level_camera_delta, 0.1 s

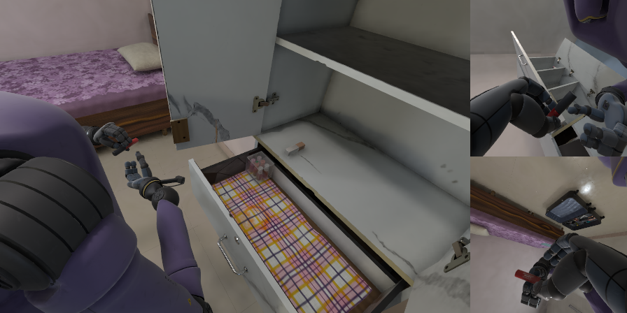R -293 506 505, -47 -44 77, -62 78 6, 42, tips 17 11 106, 26 69 107, 7 69 107. L -328 473 547, 90 34 -27, -34 94 4, 10, tips 18 -24 106, 26 -50 107, 7 -50 107. Camera 639, 3 68 73, 100 -5 0

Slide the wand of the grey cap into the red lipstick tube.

R491514482496483485499t501500500i500501500m500499500 L490511474508509525490t503487496i500509495m500502500
